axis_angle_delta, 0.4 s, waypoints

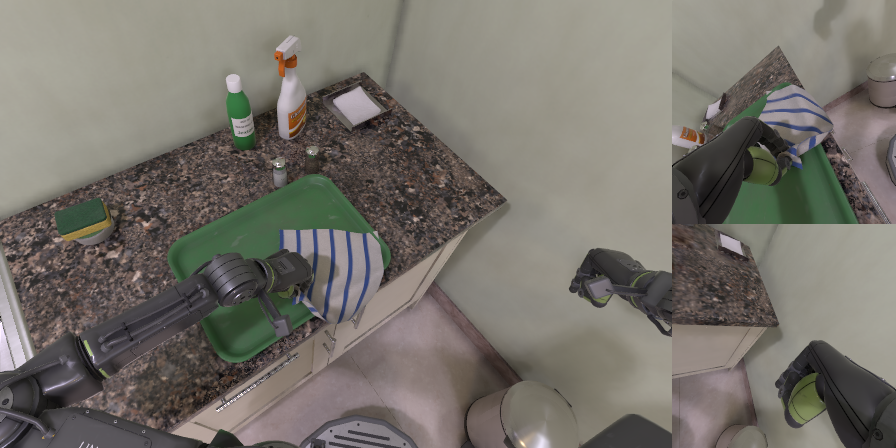R 425 -235 1083, 0 0 -100, 100 0 0, 0, tips 21 44 80, 17 47 124, 6 44 74, -10 40 66, -22 39 60. L 371 273 959, 1 0 -100, -78 62 -1, 0, tips 16 -46 122, 20 -59 125, 5 -55 124, -13 -52 122, -28 -54 109. Camera 83 191 1694, 54 3 -84, 16 -98 7

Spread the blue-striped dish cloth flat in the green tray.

right position: 0.0 0.0 0.0; rotation: -0.97 -0.23 0.10 0.1; thumb: 0.0 0.0 0.0; index: -0.1 0.2 0.1; middle: 0.0 0.0 0.0; ring: 0.0 0.0 0.1; little: 0.0 0.0 0.1
left position: -1.1 5.9 -0.4; rotation: 0.03 0.05 -1.00 12.6; thumb: 0.2 -1.9 -0.9; index: -0.1 1.6 -0.6; middle: 0.0 0.5 -0.2; ring: 0.0 0.0 0.0; little: 0.0 -0.1 0.0
